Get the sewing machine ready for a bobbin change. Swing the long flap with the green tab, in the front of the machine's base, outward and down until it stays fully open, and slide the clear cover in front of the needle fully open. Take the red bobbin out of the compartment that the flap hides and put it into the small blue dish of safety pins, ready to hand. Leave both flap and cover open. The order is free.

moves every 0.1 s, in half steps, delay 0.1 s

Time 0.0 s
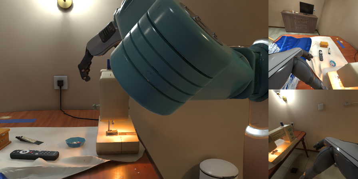C509 R612524471428567485487509599096t515488623i521606624m504606625e707536453 L481511408506567574592467522096t515512623i521394624m504394625e506503312

hold
Lm500502500
Li498500500m500519499
Li496500500m500544485
Li495500500m501556462
Li496500500m502544456
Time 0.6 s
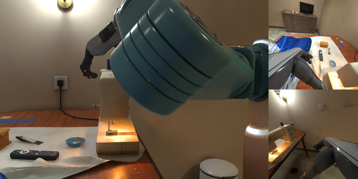C509 R612524471428567485487509599096t515488623i521606624m504606625e707536453 L481511408506567574592467522087t515512623i519395624m504425619e506503312

Lm502520467
Lm501505485
Lm501502493
Lm500500495
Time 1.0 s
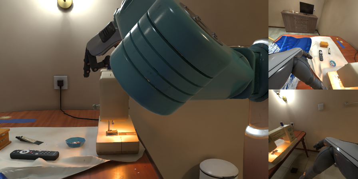C509 R612524471428567485487509599096t515488623i521606624m504606625e707536453 L481511408506567574592467522072t515512623i516395624m506456579e506503312

L502510508499506497500e489510507
L507524520496516495500e468528519
L510542538493526492500e459530527
L515558553491536488500e459518531
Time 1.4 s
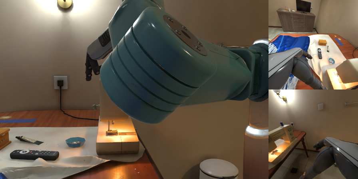C509 R612524471428567485487509599096t515488623i521606624m504606625e707536453 L482514411513568572592465515072t515512623i516395624m506456574e503506314

L522568561487542486500e455506538
L529572566484546488500
L537570568480544491500
L545568570478540494500
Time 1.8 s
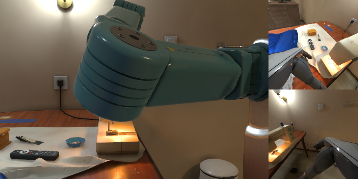C509 R612524471428567485487509599096t515488623i521606624m504606625e707535453 L488529423540572556590457491072t515512623i516395624m506456574e493507322

L553564568475536499500
L563560562474536505500
L572554558473534510500
L579550555471532513500
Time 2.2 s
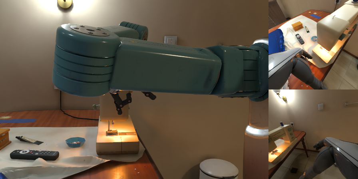C509 R612524471428567485487509599096t515488623i521606624m504606625e707535453 L501542436552581529585454475072t515512623i516395624m506456574e479505343

L585548549471532522500
L589548545471534530500
L584544547473538535500e511548692
L572542551475544539500e535530678
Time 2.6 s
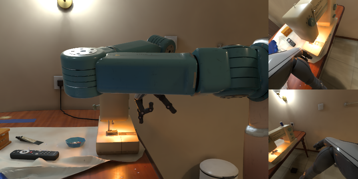C509 R612524471428568485487509599096t515488623i521606624m504606625e707535453 L519553445540592498585463463072t515512623i516395624m506456574e472512378

L551538555478546542500e547502650
L531536555481546544500e548480616
L508532553481548544500e545464589
L490528550482548543500e541456565
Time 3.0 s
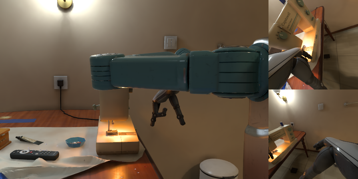C509 R612524471428567485487509599096t515488623i521606624m504606625e707535453 L527561455505597475578481440072t515512623i516395624m506456574e481514411

L478522542481546544500e537450552
L469518533480544546500e538444543
L466516522480538546500e540448539
L467514513481532544500e539462537
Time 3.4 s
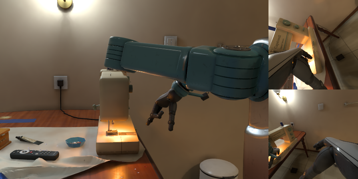C509 R612524471428567485487509599096t515488623i521606624m504606625e707535453 L520566464463587466558493419072t515512623i516395624m506456574e490504423

L472510509483524537500e531478527
L481506505489516526500
L488504500494510515500
L494506499496504507500
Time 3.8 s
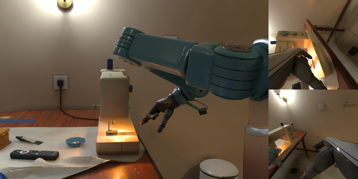C509 R612524471428567485487509599096t515488623i521606624m504606625e707535453 L514567465438571466546497411072t515512623i516395624m506456574e497498429

hold
hold
hold
hold
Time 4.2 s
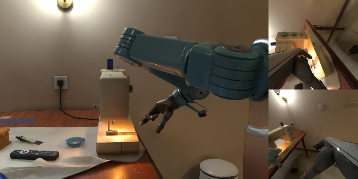C509 R612524471428567485487509599096t515488623i521606624m504606625e707535453 L513567465437570466545497411072t515512623i516395624m506456574e497498430

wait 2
L484508500
L468520500
L459526499
L461528500
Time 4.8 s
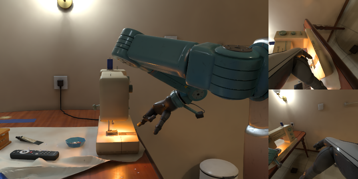C509 R612524471428567485487509599096t515488623i521606624m504606625e707535453 L510569465437570466545497411072t515512623i516395624m506456574e495499428

L474526501502500501500
L488524500
L497522501
L502520501500500500500
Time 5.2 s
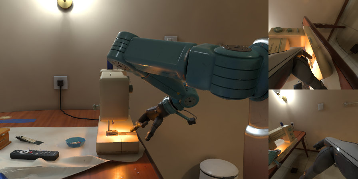C509 R612524471428567485487509599096t515488623i521606624m504606625e707535453 L504575465437570466545497411072t515512623i516395624m506456574e493502426

L504512500
L509508501
L520506502
L531506502i505500501
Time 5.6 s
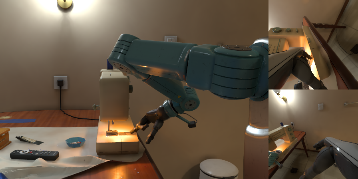C509 R612524471428567485487509599096t515488623i521606624m504606625e707535453 L505577466436569466546499411072t515512623i512394623m506456574e494503428

L536504502
L535504504i506500501
L535504504i506501501
L532502505i506500501
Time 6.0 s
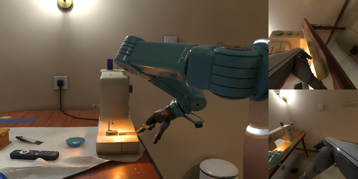C509 R612524471428567485487509599096t515488623i521606624m504606625e707535453 L511577466436569467546499411072t515512623i513395623m506456574e498504432

L519486507i507500501
L509472517497500498500
L497476545497496498500i504501501
L490492573498492499500i498500500
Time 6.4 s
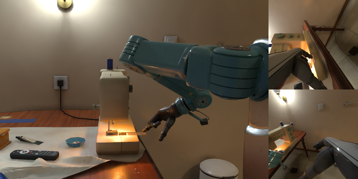C509 R612524471428567485487509599096t515488623i521606624m504606625e707535453 L516574468437569466546498411072t515512623i519394624m506456574e501503434

L485502589500492500500i496500500
L482506587500492500500
L481510565
L482514543i499500500
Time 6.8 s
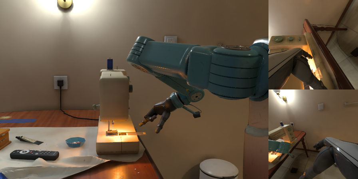C509 R612524471428567485487509599096t515488623i521606624m504606625e707535453 L513573485439569461551497414072t515512623i516395624m506456574e507504439

L487510522
hold
hold
hold
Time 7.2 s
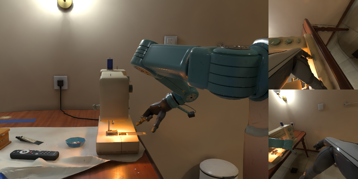C509 R612524471428567485487509599096t515488623i521606624m504606625e707535453 L510575491439569461552497414072t515512623i516395624m506456574e510506440

L495510497
L491518495
L493522496
L497520498
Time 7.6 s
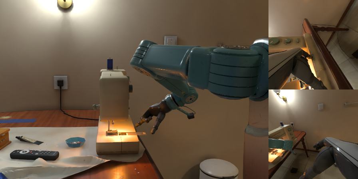C509 R612524471428567485487509599096t515488623i521606624m504606625e707535453 L510577490439569461552497414072t515512623i516395624m506456574e509507440

L501516498
L503510499
L509510501i502500500
L516514500i503500500
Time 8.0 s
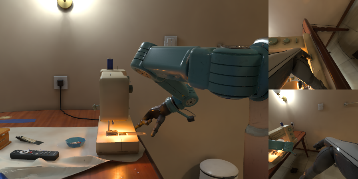C509 R612524471428567485487509599096t515488623i521606624m504606625e707535453 L510579490439569462551498414072t515512623i513394623m506456574e510508440

L522518501i505500501
L521520500
L521516500i506499500
L521508500
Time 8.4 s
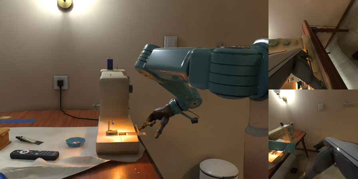C509 R612524471428567485487509599096t515488623i521606624m504606625e707535453 L514581491438569463551499414072t515512623i513394623m506456574e513510442

L513488501
L504472500i499499500
L485470498i497500500
L473482496
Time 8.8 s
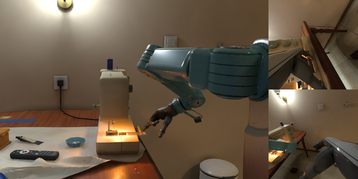C509 R612524471428567485487509599096t515488623i521606624m504606625e707535453 L517579491439569462551498414072t515512623i518394624m506456574e514509443

L474504497
L487524499
L500532500
L511530502
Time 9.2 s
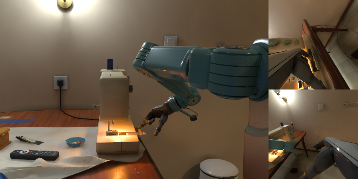C509 R612524471428567485487509599096t515488623i521606624m504606625e707535453 L512579490439569461552497414072t515512623i515395624m506456574e511508441

L515526502
L512520503
L508494507
L505468512
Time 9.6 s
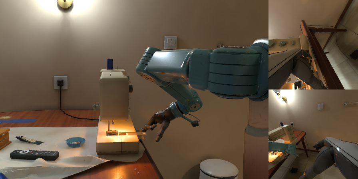C509 R612524471428567485487509599096t515488623i521606624m504606625e707535453 L515585491439569461552497414072t515512623i515395624m506456574e514512442

L501458514
L498464511
L497478505
L498488503
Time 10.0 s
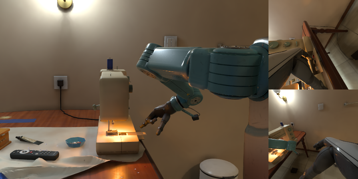C509 R612524471428567485487509599096t515488623i521606624m504606625e707535453 L515578493439569461552497414072t515512623i515395624m506456574e514508443

hold
hold
hold
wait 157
L496506507494498510500
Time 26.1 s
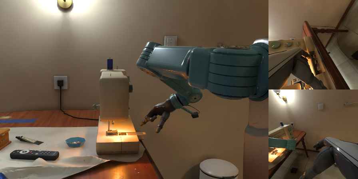C509 R612524471428567485487509599096t515488623i521606624m504606625e707535453 L515576493439569461552497414072t515512623i515395624m506456574e514507442

L492514514487498522500
L489522519481498533500
L485526521477498540500
L484526523476498541500e579576519
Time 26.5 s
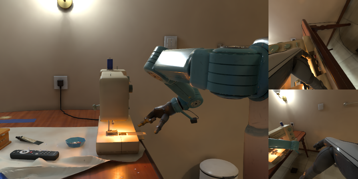C509 R612524471428567485487509599096t515488623i521606624m504606625e707535453 L513579496431556455553497415072t515512623i515395624m506456574e522512446

L482524519477498540500e575586507
L473518510482500527500
L461510503491502516500
L457506498e479518492
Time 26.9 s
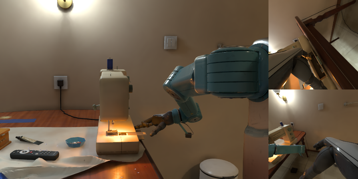C509 R612524471428567485487509599096t515488623i521606624m504606625e707536454 L508582499421529446555498417072t515512623i515395624m506456574e537527448

L463506497499500502500e472510493
L477508496
L494512499
L500510500
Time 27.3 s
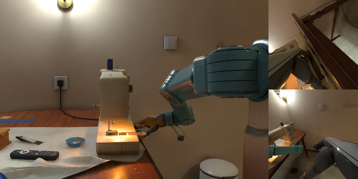C509 R612524471428567485487509599096t515488623i521606624m504606625e707536453 L501584499420526446555498417072t515512623i515395624m506456574e533530447

L503504499
L506502494
L510502492i502500500
L512502491
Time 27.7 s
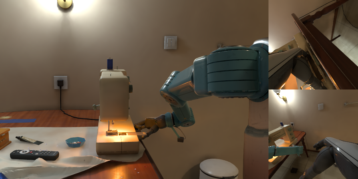C509 R612524471428567485487509599096t515488623i521606624m504606625e707536453 L501585498420526446555499417072t515512623i514394623m506456574e533530447

L512502491
L512502488i503501501
L511502490i503502501
L510502492
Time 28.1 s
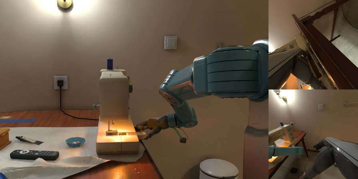C509 R612524471428567485487509599096t515488623i521606624m504606625e707536453 L504585496419526447555499417073t515512623i514392623m506456574e532529447

L506500494
L503494495i503503501
L504488498
L515488502
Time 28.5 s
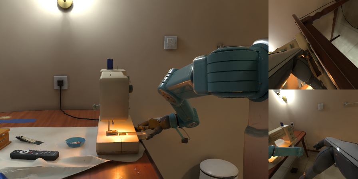C509 R612524471428567485487509599096t515488623i521606624m504606625e707536453 L505584495420526447555499417072t515512623i516394623m506456574e532528447

L526490503t500497501i499510503
L530494504t500492501i498514502
L525496505t500489501i498516501
L513498510500502500500t500488500
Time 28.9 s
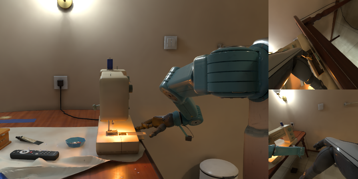C509 R612524471428567485487509599096t515488623i521606624m504606625e707536453 L509582495420526446555499417065t515510624i516403626m506456574e534527448

L501498514501504498500t500488500i500508499
L493498517502506497500t500488500i500511500
L489498519504510493500t500486500i500512500
L489498519505518487500t500488500i500512500
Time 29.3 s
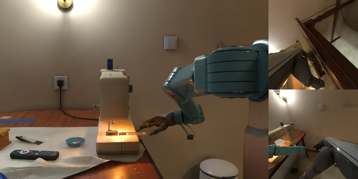C509 R612524471428567485487509599096t515488623i521606624m504606625e707536453 L511582498419527449553498415043t515495624i516417625m506456574e535527448

L489496519506524485500t500489500i500512500
L487496518507526483500t500490500i500505500
L487496518508528482500t500491500i500505500
L489496519509526480500t500500499i500504499
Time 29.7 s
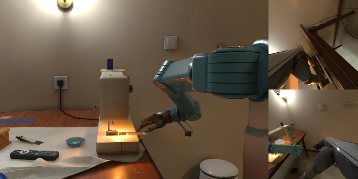C509 R612524471428567485487509599096t515488623i521606624m504606625e707536453 L508581503415538463539498408022t515481624i516431626m506456574e526521447

L491496516508524482500t501492498i501514497m500500498
L491498511506520485500t500498500i500501500m500501500
L492498509503516490500i499498501m500500501
L494498506503510495500t499499501m500500501
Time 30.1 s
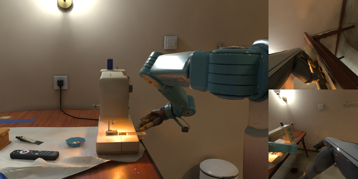C509 R612524471428567485487509599096t515488623i521606624m504606625e707536453 L506581507416550481522499402011t516474623i516440624m506456573e516515444

L498500503502504497500t500493499i500507498m500500499
L499500502501502498500t500499500i500499500m500500499
hold
Lm500500501
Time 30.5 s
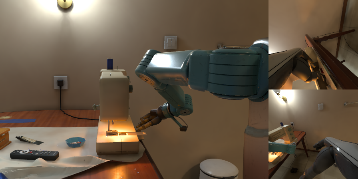C509 R612524471428567485487509599096t515488623i521606624m504606625e707536453 L505581508416553486517500401008t515471624i516439624m506457574e513514442

hold
hold
L488510500500498504500
L476518498498498508500
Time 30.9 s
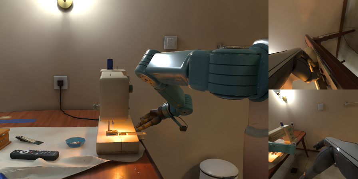C509 R612524471428567485487509599096t515488623i521606624m504606625e707536453 L505581508416553486517500401013t515473624i515434626m506457574e513513442

L471522497497498510500
L474520497498498511500
L480516498
L485512498
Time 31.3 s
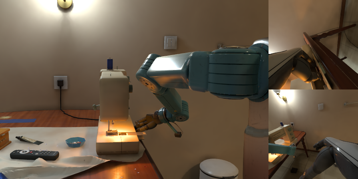C509 R612524471428567485487509599096t515488623i521606624m504606625e707536453 L499585507413546484518500402013t515473624i515434626m506457574e514517443

L489506498
hold
hold
Lt500498500i500503500
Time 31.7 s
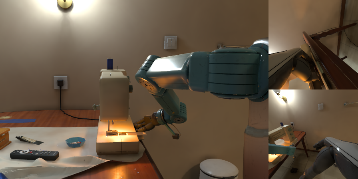C509 R612524471428567485487509599096t515488623i521606624m504606625e707536453 L498586507413546484518500402013t515473624i515434626m506457574e514518442

Lt500495500i500505500
Li500505500
Lt500496500i500506500
Lt500499500i500502499
Lt500496499i501506498m500500499
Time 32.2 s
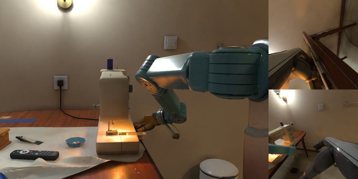C509 R612524471428567485487509599096t515488623i521606624m504606625e707536453 L498586507413546484518500402008t515470624i515437626m506457574e514518442

Lt501491498i502509497m500500497
Lt501489497i502510497
Lt501489497i501510497m500500497
L502496501m500500497
